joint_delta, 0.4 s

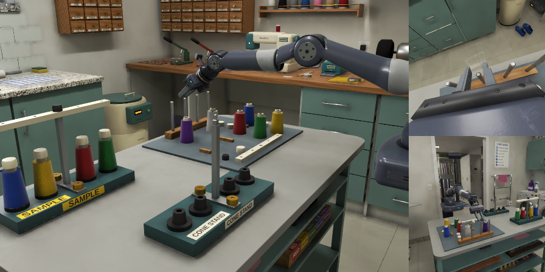R joints -4 81 12 -9 36 11, 921 43 969, 77 -3 -63, -4 -100 0, 28. Torso joints 522. Base. Camera -32 1207 1274, 56 -77 -31, -81 -59 -1

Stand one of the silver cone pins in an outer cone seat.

R500522511492467510500 B500500500
